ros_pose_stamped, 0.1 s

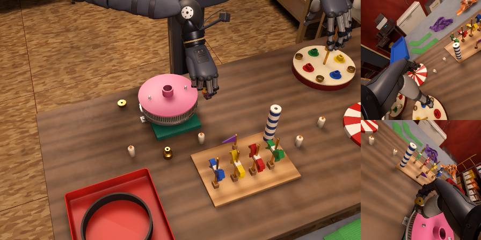R 563 -205 105, 0 0 -100, 100 -1 0, 18, tips 15 29 124, 24 62 125, 6 63 125, -10 42 56, -22 42 51. L 613 99 248, 0 0 -100, -100 0 0, 96, tips 15 12 123, 21 -106 124, 4 -106 125, -13 -107 122, -28 -104 102. Base. Camera 1233 -533 833, -61 22 -76, 36 93 -2
right_pose: {position: {x: 0.5629, y: -0.2051, z: 0.1051}, orientation: {x: -0.711, y: -0.703, z: -0.001, w: 0.001}}
right_gripper: {position: 0.0181}
right_thumb: {thumb_x: 0.0153, thumb_y: 0.0293, thumb_z: 0.1240}
right_index: {index_x: 0.0240, index_y: 0.0618, index_z: 0.1254}
right_middle: {middle_x: 0.0063, middle_y: 0.0630, middle_z: 0.1250}
right_ring: {ring_x: -0.0100, ring_y: 0.0423, ring_z: 0.0562}
right_little: {little_x: -0.0219, little_y: 0.0417, little_z: 0.0512}
left_pose: {position: {x: 0.6134, y: 0.0985, z: 0.2481}, orientation: {x: 0.707, y: -0.707, z: -0.001, w: 0.001}}
left_gripper: {position: 0.0960}
left_thumb: {thumb_x: 0.0151, thumb_y: 0.0120, thumb_z: 0.1231}
left_index: {index_x: 0.0211, index_y: -0.1057, index_z: 0.1242}
left_middle: {middle_x: 0.0040, middle_y: -0.1062, middle_z: 0.1253}
left_ring: {ring_x: -0.0125, ring_y: -0.1069, ring_z: 0.1215}
left_little: {little_x: -0.0281, little_y: -0.1044, little_z: 0.1022}
base: {forward: 0.0000, left: 0.0000, turn_left: 0.000}

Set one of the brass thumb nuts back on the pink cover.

right_pose: {position: {x: 0.5344, y: -0.2317, z: 0.1189}, orientation: {x: -0.711, y: -0.703, z: 0.001, w: 0.002}}
right_gripper: {position: 0.0032}
right_thumb: {thumb_x: 0.0166, thumb_y: 0.0482, thumb_z: 0.1180}
right_index: {index_x: 0.0225, index_y: 0.0528, index_z: 0.1220}
right_middle: {middle_x: 0.0059, middle_y: 0.0533, middle_z: 0.1211}
right_ring: {ring_x: -0.0105, ring_y: 0.0418, ring_z: 0.0567}
right_little: {little_x: -0.0216, little_y: 0.0418, little_z: 0.0510}
left_pose: {position: {x: 0.6134, y: 0.0986, z: 0.2480}, orientation: {x: 0.707, y: -0.707, z: -0.001, w: 0.001}}
